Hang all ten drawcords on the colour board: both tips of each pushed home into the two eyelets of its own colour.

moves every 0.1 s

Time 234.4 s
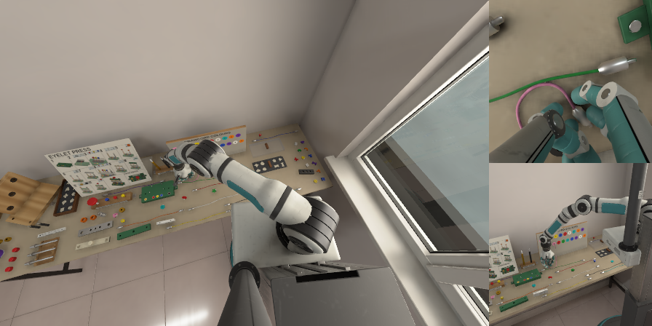C561 R406743357499600501454499589038t500528600i515495647m515521647r485521646l485495647e471611315

hold
hold
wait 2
R501499499m494492500r506492500
hold
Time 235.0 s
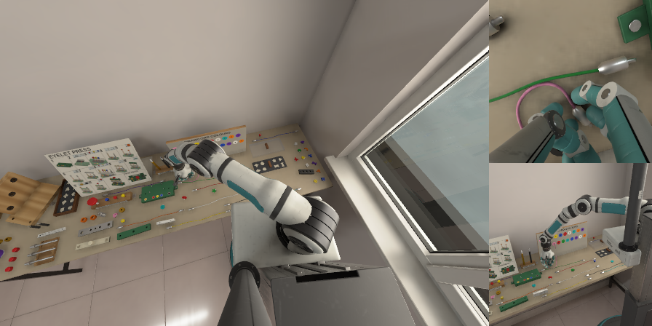C561 R406743357499600501454499589036t500528600i515495647m514520647r485520647l485495647e471611315

hold
Rm496494499r504494499
Rm494494497r506493498
Rm492493496r508493498
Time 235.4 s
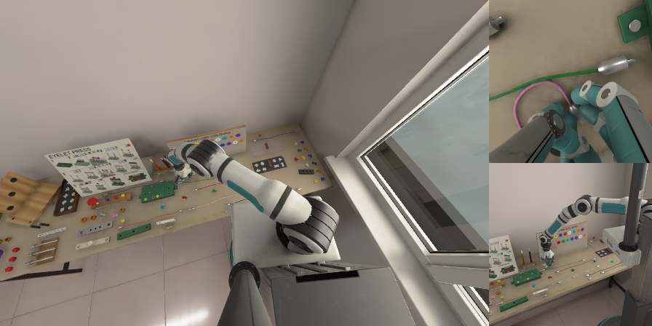C561 R406743357499600501454499589025t500528600i515495647m512513648r488512647l485495647e471611315

Rm491495495r510495497
Rm489497495r511498496
Rm488500495r512502495
hold
